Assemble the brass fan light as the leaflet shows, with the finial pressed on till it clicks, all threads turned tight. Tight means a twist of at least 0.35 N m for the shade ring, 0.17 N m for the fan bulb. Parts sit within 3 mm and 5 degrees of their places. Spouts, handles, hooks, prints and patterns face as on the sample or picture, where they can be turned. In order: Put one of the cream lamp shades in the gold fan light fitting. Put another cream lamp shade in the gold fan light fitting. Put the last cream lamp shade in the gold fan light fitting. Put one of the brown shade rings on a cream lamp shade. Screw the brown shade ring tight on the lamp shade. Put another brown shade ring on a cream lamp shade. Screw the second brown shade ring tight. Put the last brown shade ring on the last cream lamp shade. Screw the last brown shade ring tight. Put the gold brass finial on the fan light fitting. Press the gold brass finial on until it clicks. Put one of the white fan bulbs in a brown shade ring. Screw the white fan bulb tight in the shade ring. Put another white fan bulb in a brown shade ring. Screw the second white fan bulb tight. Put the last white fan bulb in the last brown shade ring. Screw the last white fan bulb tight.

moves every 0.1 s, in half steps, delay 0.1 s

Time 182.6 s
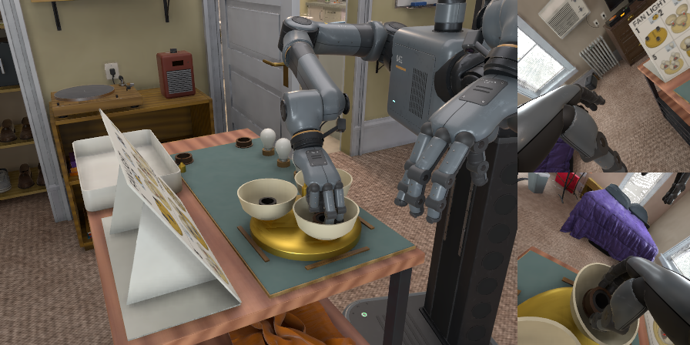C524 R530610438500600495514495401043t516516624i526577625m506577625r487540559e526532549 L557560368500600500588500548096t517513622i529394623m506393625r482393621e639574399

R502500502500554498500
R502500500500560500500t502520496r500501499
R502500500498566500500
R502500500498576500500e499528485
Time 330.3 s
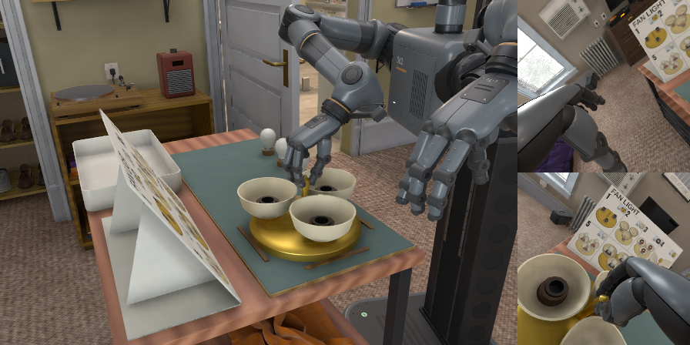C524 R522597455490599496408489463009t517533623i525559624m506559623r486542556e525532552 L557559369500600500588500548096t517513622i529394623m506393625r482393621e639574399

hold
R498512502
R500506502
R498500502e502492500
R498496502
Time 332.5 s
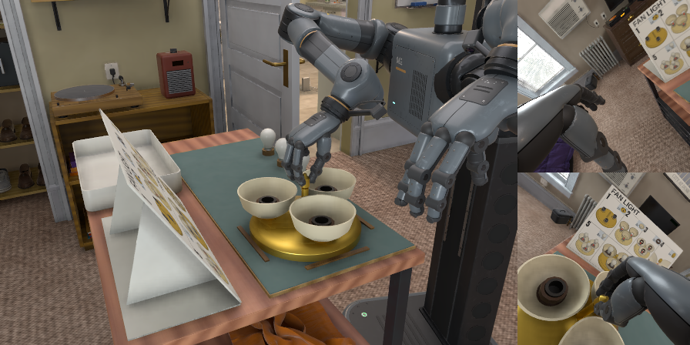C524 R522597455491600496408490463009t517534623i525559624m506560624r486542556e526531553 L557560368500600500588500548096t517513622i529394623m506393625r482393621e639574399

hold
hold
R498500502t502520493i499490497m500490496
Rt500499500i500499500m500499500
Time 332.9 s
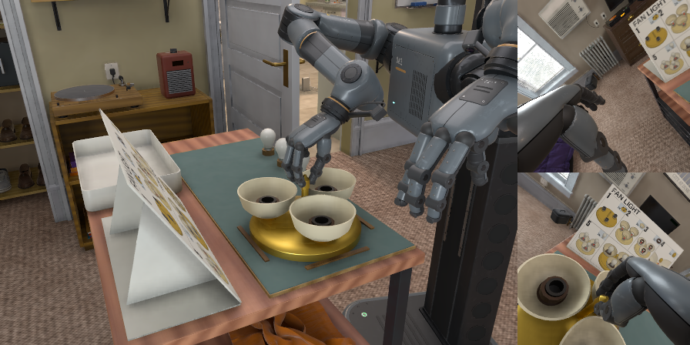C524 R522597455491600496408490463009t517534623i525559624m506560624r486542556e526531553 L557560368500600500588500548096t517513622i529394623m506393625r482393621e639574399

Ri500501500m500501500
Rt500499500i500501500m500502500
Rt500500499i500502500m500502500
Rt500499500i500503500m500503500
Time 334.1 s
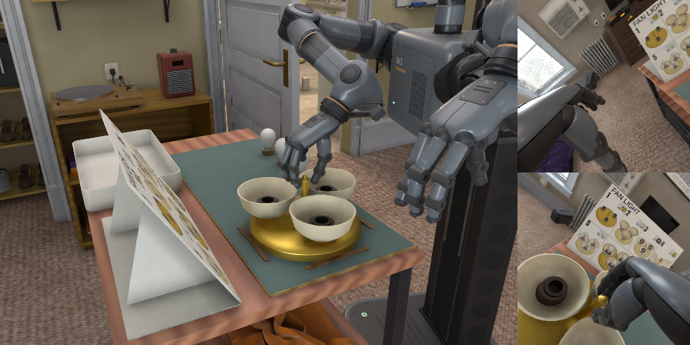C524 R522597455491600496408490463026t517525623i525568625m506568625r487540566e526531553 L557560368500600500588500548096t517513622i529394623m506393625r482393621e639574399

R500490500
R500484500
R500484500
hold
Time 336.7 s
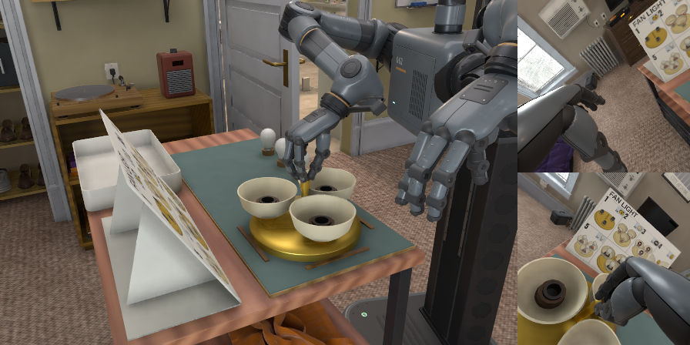C524 R522594455490599495408489463005t516534623i524553625m506556625r487541564e526529553 L557559369500600500588500548096t517513622i529394623m506393625r482393621e639574399

R500536502i499494498
R500538502
hold
hold
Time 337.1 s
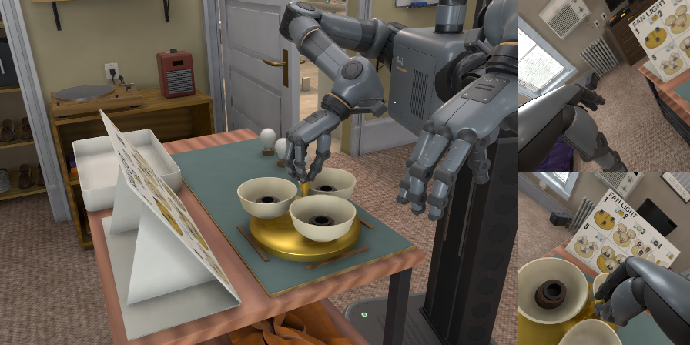C524 R522595455489599495408488463005t516534623i524554625m506557625r487541564e526530553 L557559369500600500588500548096t517513622i529394623m506393625r482393621e639574399

hold
R500526502
R500514502
R500504502
R500498502
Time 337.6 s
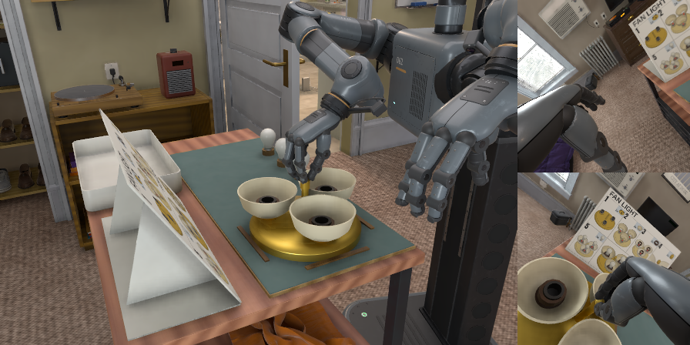C524 R522594455491599496408490463005t516534623i524553625m506557625r487541564e526530553 L557560368500600500588500548096t517513622i529394623m506393625r482393621e639574399

R500496502m500496498
hold
hold
hold
Rt500504499i500496499m500497499
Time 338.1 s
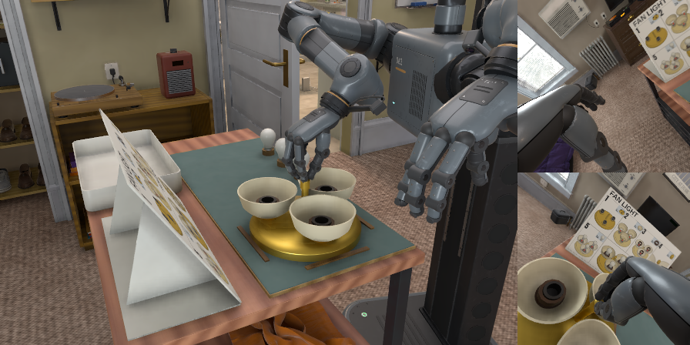C524 R522594455491600496408490463003t517535623i524552625m506556625r487541564e526530553 L557559368500600500588500548096t517513622i529394623m506393625r482393621e639574399

R500498502t500502500i500499500m500499500
Rt500499500i500501500m500501500
R500502502t500499500i500501500m500502500
R500508502t500498500i500502500m500503500
R500514500t500497500i500503500m500503500
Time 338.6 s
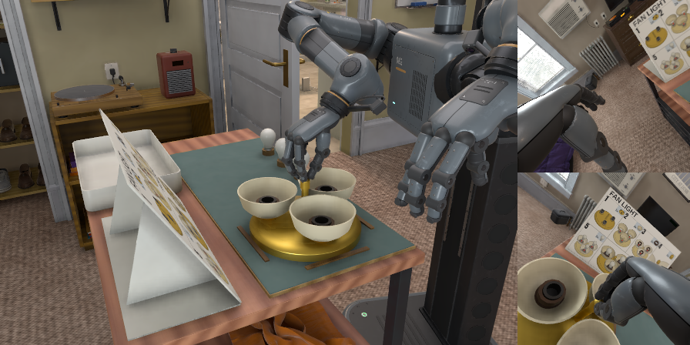C524 R522594455491600496408490463005t517534623i524554625m506558625r487541564e526530553 L557559368500600500588500548096t517513622i529394623m506393625r482393621e639574399

R500518502t500493500i501510501m500506500
R500520502t500486500i501514499m500510500r500500502
R500518502t501486500i502517498r500499502
Rt500493500i501512498r500499502
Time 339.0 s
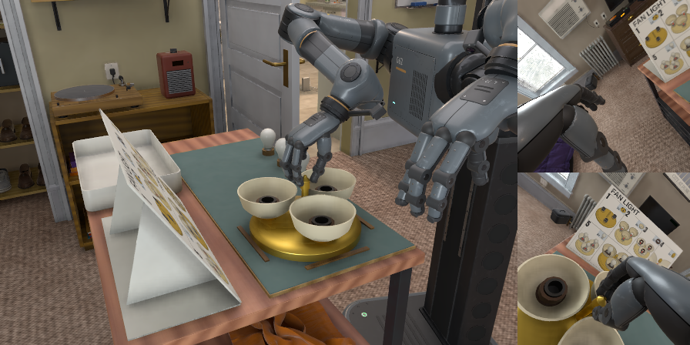C524 R522597456491600496408490463029t517522623i525567624m506567625r487541565e525531553 L557560368500600500588500548096t517513622i529394623m506393625r482393621e639574399

Rt500501500i500504500
Rt500505501i500498501r500500501
hold
hold
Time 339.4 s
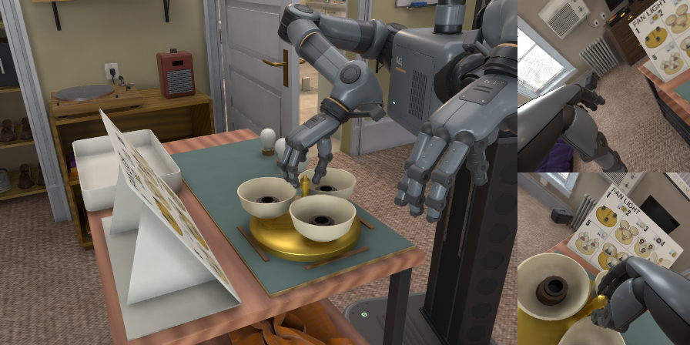C524 R522597456491600496408490463029t517524624i526570624m506569625r487540567e525531553 L557559368500600500588500548096t517513622i529394623m506393625r482393621e639574399

Rt500505500i500497500m500494500
Rt500506500i500496500
Ri500496500m500494499
Rt500505499i500496500m500494499
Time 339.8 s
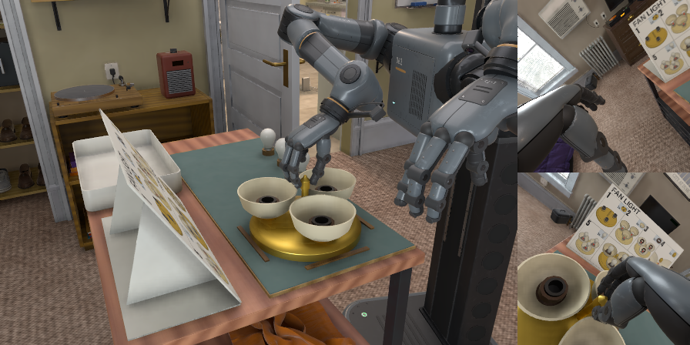C524 R522597456491600496408490463019t517529624i525566624m506563625r487540567e526531553 L557559368500600500588500548096t517513622i529394623m506393625r482393621e639574399

Rt500505500i500496500m500495500
Rt500500499i500496500m500496500
Ri500496500m500501500
Ri500496500
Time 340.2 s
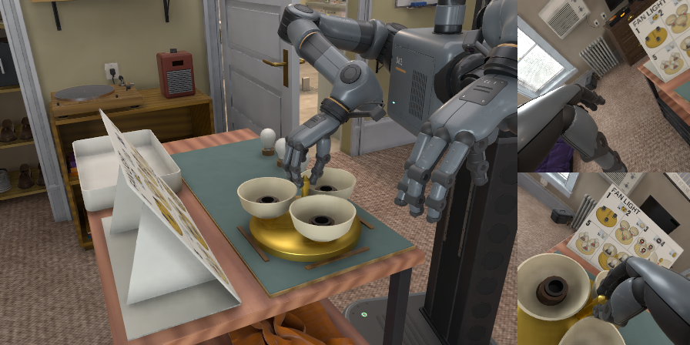C524 R522597456491600496408490463015t517529623i525562625m506560625r487540567e525531553 L557560368500600500588500548096t517513622i529394623m506393625r482393621e639574399

Ri500499500m500499500
R500500500t501514496i500495498m500492497r500500499
Rt502524492i499490496m500488495r500500497
Rt502520494i499491497m500491496
Rt503523492i499490496m500489495r500500497
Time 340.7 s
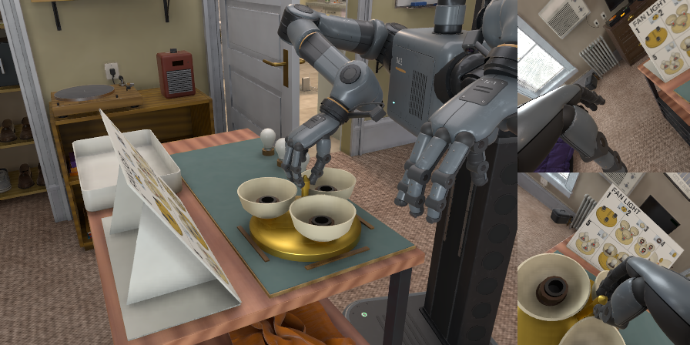C524 R522597455491600496408490463011t517532623i525560624m506558624r487540565e525531553 L557560368500600500588500548096t517513622i529394623m506393625r482393621e639574399

Rt504526490i499488495m500487494r500500497
Rt504527489i499487495r500500497
Rt504528488i499486495m500486493r500500497
R500496500t504529488r500500497
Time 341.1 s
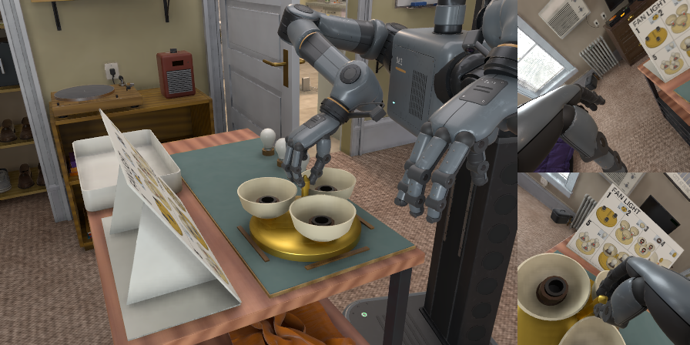C524 R522597455491600496408490463010t517532623i525560624m506558624r487540561e525531553 L557560368500600500588500548096t517513622i529394623m506393625r482393621e639574399

R498494500t504531487i499485494m500485492
R498492500t505534484i499482493m500483491r500501498
Rt506537482i498481492m500482490
Rr500501499
Rr500501499
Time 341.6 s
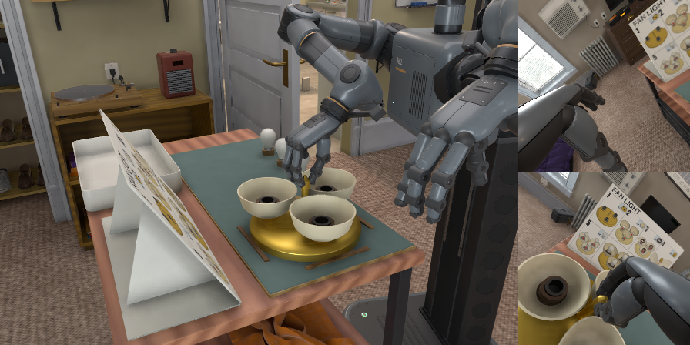C524 R522597455491600497408491463009t517532623i525559624m506558624r487542557e525531553 L557560368500600500588500548096t517513622i529394623m506393625r482393621e639574399

Rr500501499
Rt502520493i499490497m500491496
R500494500500498500500t500500499i500499500m500499500r500499501
R500494500500496500500t500499500i500501500m500501500r500499501
Rt500499500i500501500m500501500
R500496500500498500500t500499500i500502500m500502499
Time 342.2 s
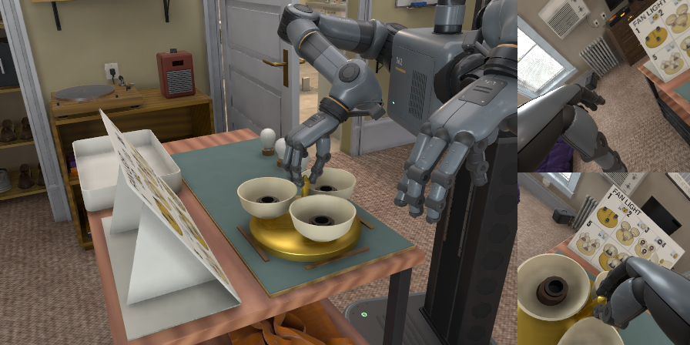C524 R522596455491600496408491461015t516529623i525561625m506560625r487541558e525531553 L557560368500600500588500548096t517513622i529394623m506393625r482393621e639574399

R500500500500496500500i500503499m500502499
R500490500t500493500i501509500m500510500r500499503e501490506
R502470502t501486500i501514500m500515500r500499505e505478505
R498458512500494500500t501484500i502517500m500518500r500499506
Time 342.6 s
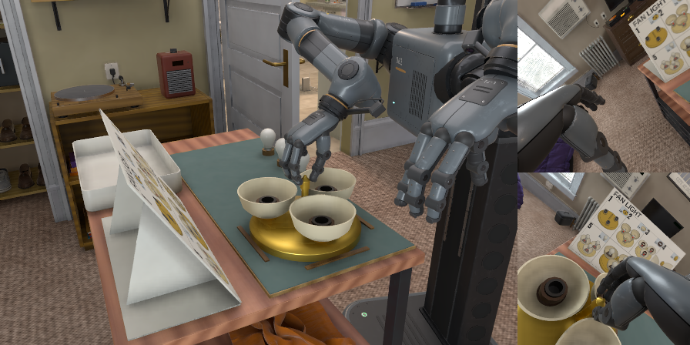C524 R522593455491600496409491460031t517522623i526570625m506569624r487540560e526529554 L556560368500600500588500548096t517513622i529394623m506393625r482393621e639574399

R492466533500480500500t500488500i501513500m500514500r500500505
R486480550500470498500r500500504
R485494556500464498500
R487502557502462498500
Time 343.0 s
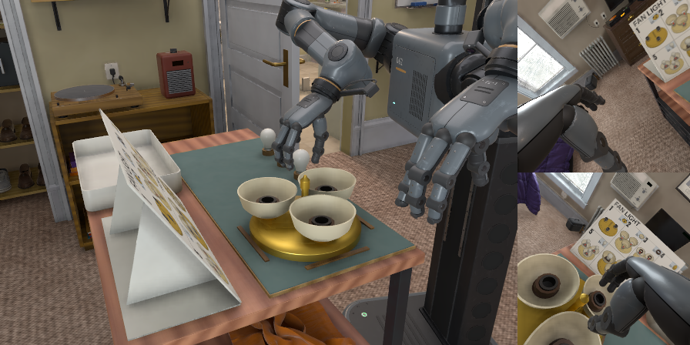C524 R519588464493600495419491443055t517511623i527583625m506583624r487540566e524527569 L557560368500600500588500548096t517513622i529394623m506393625r482393621e639574399

R490506553502462498500e502504584
R492506549502462498500e507502579
R493508547502462498500e510504573
R495508548502462498500e515500570
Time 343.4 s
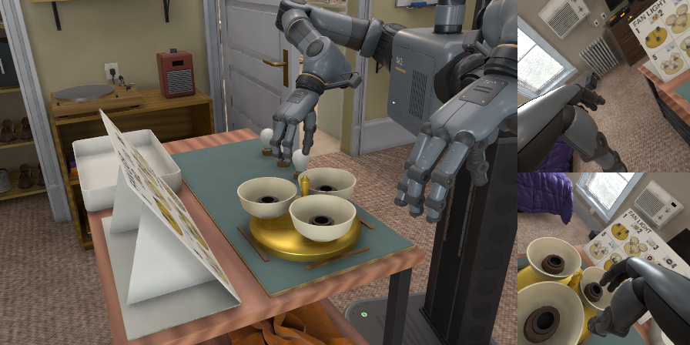C524 R518590475495600495438493422056t517510623i527583625m506583624r487540566e525528587 L557560368500600500588500548096t517513622i529394623m506393625r482393621e639574399

R495508548502462498500
R497508546502462498500
R499508545502462498500
R499508545502462500500
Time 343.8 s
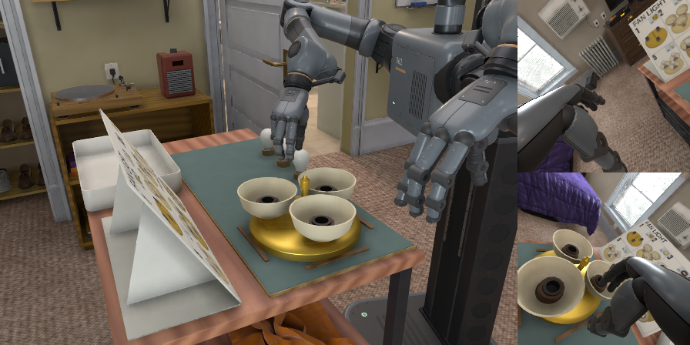C524 R517592485498600495463495407056t517510623i527583625m506583624r487540566e529528599 L557560368500600500588500548096t517513622i529394623m506393625r482393621e639574399

R501508545502462500500
R502508543502462498500
R504506544502462498500
R504506544504462501500
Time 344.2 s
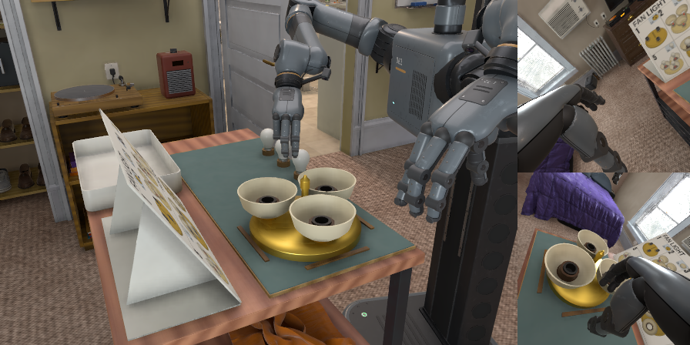C524 R518593494500600495490495401056t517510623i527583625m506583624r487540566e533527607 L557560368500600500588500548096t517513622i529394623m506393625r482393621e639574399

R505508546504462501500
R507510546504462501500
R511510547502460500500e510514522
R511510547502460500500
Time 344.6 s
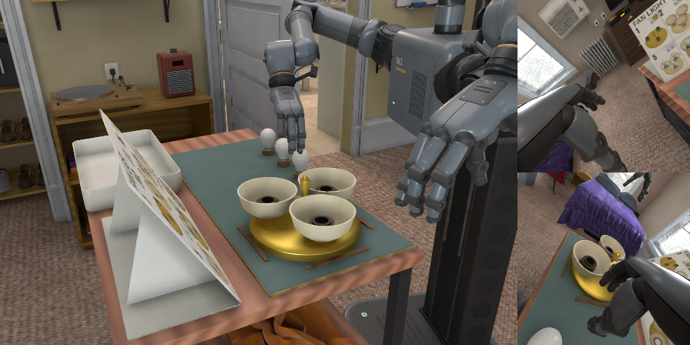C524 R520595504500600497518497402056t517510623i527583625m506583624r487540566e536530613 L557559368500600500588500548096t517513622i529394623m506393625r482393621e639574399

R513512547504462501500
R515514550504462501500
R517514550504460501500
R517516548504464501500
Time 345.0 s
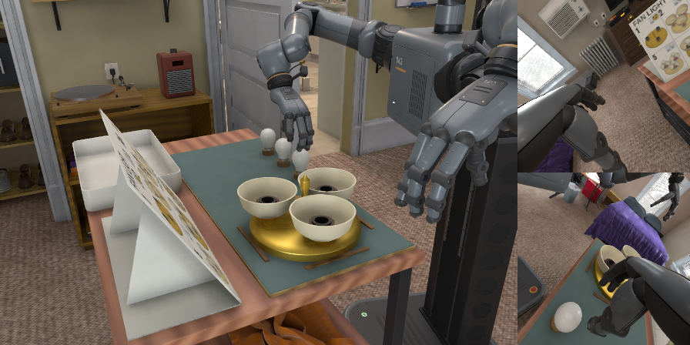C524 R523598515500600499545499411056t517510623i527583625m506583624r487540566e538534617 L557560368500600500588500548096t517513622i529394623m506393625r482393621e639574399

R516522542502470500500
R513520529502478500500
R506508513
hold
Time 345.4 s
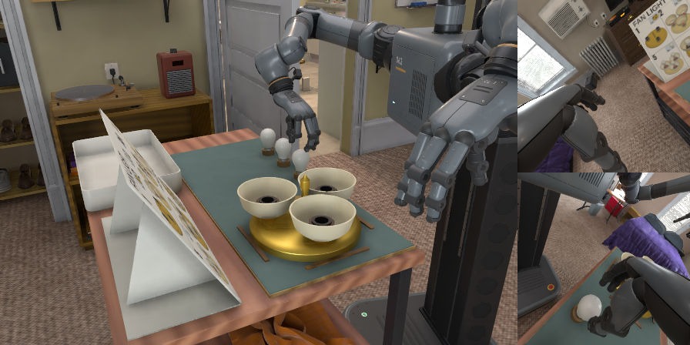C524 R526601521500600500559500419056t517510623i527583625m506583624r487540566e540536620 L557559368500600500588500548096t517513622i529394623m506393625r482393621e639574399

hold
R500500500
R500504500
R500512500
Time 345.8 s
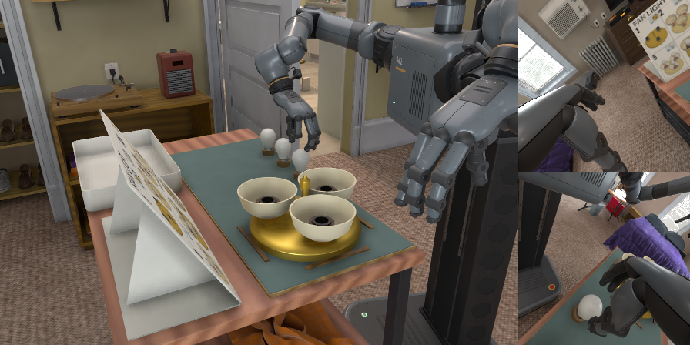C524 R526601521500600500559500419056t517510623i527583625m506583624r487540566e539536619 L557560368500600500588500548096t517513622i529394623m506393625r482393621e639574399

R500522500
R498528500e495504495
R498530500
R500528500
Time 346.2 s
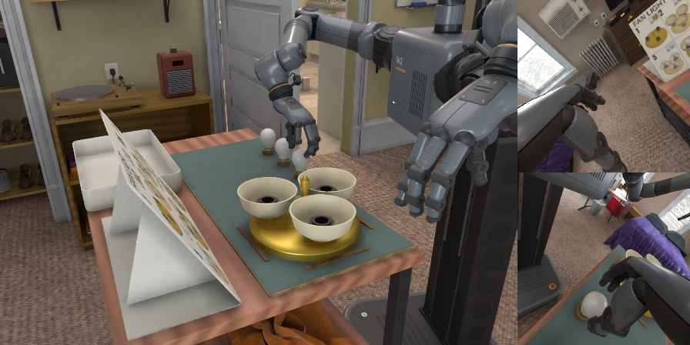C524 R525607521500600500559500419056t517510623i527583625m506583624r487540566e538537619 L557560368500600500588500548096t517513622i529394623m506393625r482393621e639574399

R502526500
R500520500
R500512500
hold
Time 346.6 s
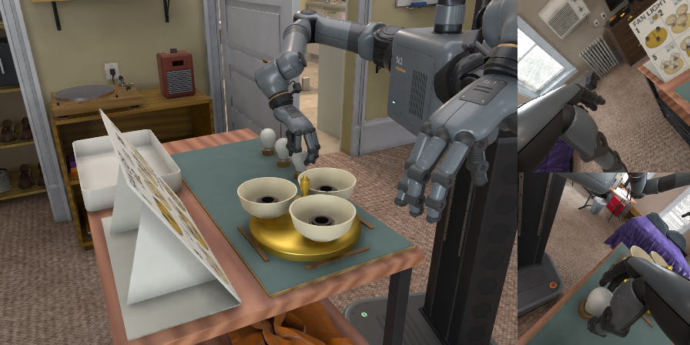C524 R525611521500600500559500419056t517510623i527583625m506583624r487540566e538539618 L557560368500600500588500548096t517513622i529394623m506393625r482393621e639574399

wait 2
Rt500507500i499494500m500495500
Rt500513500i499489500m500489500
Rt500513500i499488500m500488500
Rt500503500i500496500m500496500
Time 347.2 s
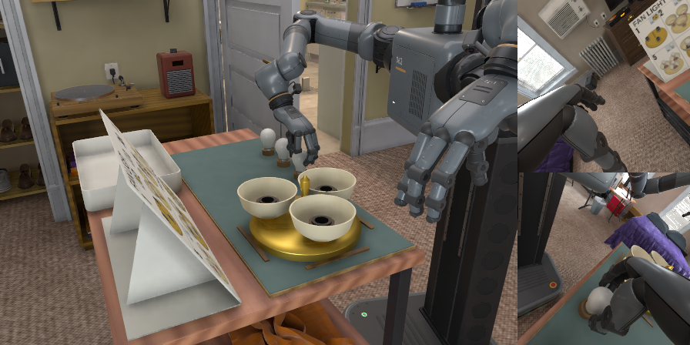C524 R525611521500600500559500419042t516517624i526576625m506576625r487540566e538539618 L557560368500600500588500548096t517513622i529394623m506393625r482393621e639574399

Rt501506499i500499499m500500499r500500499
Rt502514497i500496499m500498498r500500497
Rt502519497i499493499m500494498
Rt501516497i499491499r500500497
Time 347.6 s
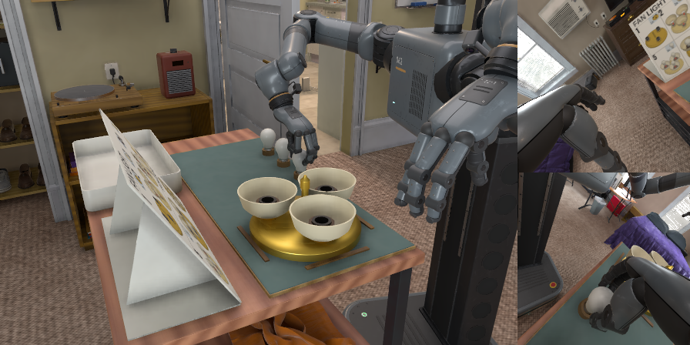C524 R525611521500600500559500419041t517519623i526577625m506576624r487540564e538539618 L557560368500600500588500548096t517513622i529394623m506393625r482393621e639574399

R500490500t501517497i499488498m500490498r500500497
R500470500r500500497
R503444496500498500500r500500497
R503424493500494500500r500500497e505470497
